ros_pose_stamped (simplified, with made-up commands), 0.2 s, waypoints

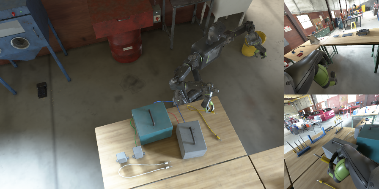R 513 -448 326, 74 0 -67, -1 -100 0, 0, tips 18 36 106, 19 53 108, 7 45 62, -10 43 56, -22 42 51. L 400 299 337, 34 -24 -91, -91 -32 -26, 15, tips 17 -26 107, 17 -68 108, 6 -43 75, -10 -40 67, -21 -39 59. Base. Camera 874 -1317 2040, -43 26 -86, 60 80 -6
right_pose: {position: {x: 0.5133, y: -0.4485, z: 0.3256}, orientation: {x: 0.913, y: -0.003, z: 0.408, w: 0.001}}
right_gripper: {position: 0.0000}
right_thumb: {thumb_x: 0.0180, thumb_y: 0.0358, thumb_z: 0.1065}
right_index: {index_x: 0.0190, index_y: 0.0526, index_z: 0.1081}
right_middle: {middle_x: 0.0065, middle_y: 0.0454, middle_z: 0.0621}
right_ring: {ring_x: -0.0099, ring_y: 0.0427, ring_z: 0.0557}
right_little: {little_x: -0.0219, little_y: 0.0425, little_z: 0.0506}
left_pose: {position: {x: 0.4003, y: 0.2993, z: 0.3371}, orientation: {x: -0.785, y: 0.581, z: -0.215, w: 0.005}}
left_gripper: {position: 0.0151}
left_thumb: {thumb_x: 0.0173, thumb_y: -0.0258, thumb_z: 0.1065}
left_index: {index_x: 0.0172, index_y: -0.0683, index_z: 0.1079}
left_middle: {middle_x: 0.0063, middle_y: -0.0434, middle_z: 0.0747}
left_ring: {ring_x: -0.0100, ring_y: -0.0398, ring_z: 0.0666}
left_little: {little_x: -0.0214, little_y: -0.0394, little_z: 0.0595}
base: {forward: 0.0000, left: 0.0000, turn_left: 0.000}

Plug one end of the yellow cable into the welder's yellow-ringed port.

right_pose: {position: {x: 0.5020, y: -0.4477, z: 0.3511}, orientation: {x: 0.903, y: 0.002, z: 0.429, w: 0.001}}
right_gripper: {position: 0.0004}
right_thumb: {thumb_x: 0.0200, thumb_y: 0.0548, thumb_z: 0.0945}
right_index: {index_x: 0.0230, index_y: 0.0348, index_z: 0.0952}
right_ring: {ring_x: -0.0101, ring_y: 0.0429, ring_z: 0.0555}
right_little: {little_x: -0.0211, little_y: 0.0416, little_z: 0.0511}
left_pose: {position: {x: 0.4005, y: 0.2992, z: 0.3373}, orientation: {x: -0.785, y: 0.581, z: -0.215, w: 0.005}}
left_gripper: {position: 0.0150}
left_thumb: {thumb_x: 0.0173, thumb_y: -0.0259, thumb_z: 0.1065}
left_index: {index_x: 0.0171, index_y: -0.0682, index_z: 0.1079}
left_middle: {middle_x: 0.0063, middle_y: -0.0433, middle_z: 0.0747}
left_ring: {ring_x: -0.0100, ring_y: -0.0398, ring_z: 0.0665}
left_little: {little_x: -0.0211, little_y: -0.0394, little_z: 0.0592}
base: {forward: 0.0001, left: -0.0001, turn_left: 0.000}
